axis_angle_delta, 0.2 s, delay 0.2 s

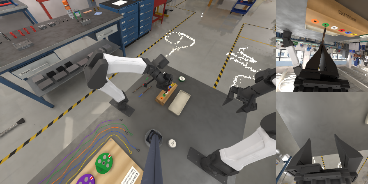R 398 -295 115, -3 4 -100, 4 100 4, 75. L 292 82 115, 17 -78 -60, 98 18 4, 5. Camera -103 40 632, 45 31 -84, 57 -82 0

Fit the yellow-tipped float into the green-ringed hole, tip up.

left position: 0.1 -0.3 -0.3; rotation: -0.74 0.65 -0.18 0.2; gripper: 0.0
